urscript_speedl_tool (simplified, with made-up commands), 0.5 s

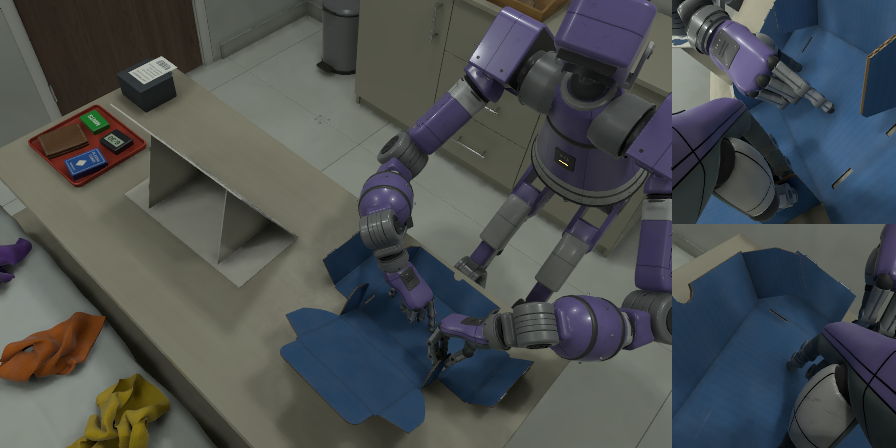R 194 1108 673, 0 100 -1, 66 -1 -75, 72, tips 15 -13 122, 18 104 124, 6 44 75, -10 40 66. L 243 1060 537, -29 91 -28, 69 0 -72, 0, tips 13 -39 123, 20 -51 124, 4 -51 125, -13 -51 121. Base. Camera 1121, 2 77 64, 100 -3 0

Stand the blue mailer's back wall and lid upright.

right: speedl(in_tool([0.000, 0.000, 0.000, 0.00, 0.00, 0.00]), a=5)
right: rq_move(105)
right: set_thumb([0.000, 0.000, 0.000])
right: set_index([-0.005, -0.001, 0.000])
right: set_middle([0.000, 0.000, 0.000])
right: set_ring([0.000, 0.000, 0.000])
left: speedl(in_tool([0.072, 0.002, 0.021, 0.00, 0.11, 0.00]), a=5)
left: rq_move(255)
left: set_thumb([0.000, 0.000, 0.000])
left: set_index([0.000, 0.000, 0.000])
left: set_middle([0.000, 0.000, 0.000])
left: set_ring([0.000, 0.000, 0.000])
set_base([0.000, 0.000, 0.000])
